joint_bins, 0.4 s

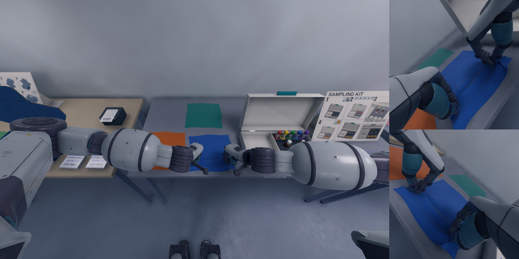R joints 75 67 -103 135 17 -55 72, 451 -185 23, 0 0 -100, 94 35 0, 0, tips 19 60 149, 30 68 154, 6 66 153. L joints 78 39 -105 130 18 -75 85, 455 -7 23, 0 1 -100, -94 34 1, 0, tips 20 -51 154, 27 -62 155, 5 -59 154. Torso joints 547. Base. Head 0 50. Camera 133 0 672, 64 0 -77, 0 -100 0

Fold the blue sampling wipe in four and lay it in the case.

128 128 128 128 128 128 128 70 126 93 138 129 158 134 127 148 132 128 128 128 128 128 128 128 70 125 170 139 128 90 135 127 96 133 128 128 128 128 128 128
